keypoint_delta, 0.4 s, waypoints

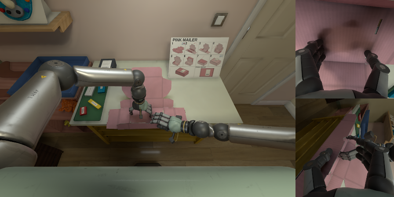R 50 623 270, -83 45 33, -41 -89 17, 62, tips 0 -42 145, 23 37 146, 0 38 146, -23 37 146. L -45 691 367, 1 100 0, -100 1 -3, 107, tips 0 63 145, 23 -62 146, 0 -62 146, -23 -61 146. Base. Head 0 55. Camera 710, 0 82 57, 100 0 0

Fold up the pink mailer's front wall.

R504517537487480506502487499t500507500i500500500m500499500r500500500 L500512498515499500485499497t500494501i500502501m500499500r500500501 B500500500 E499500
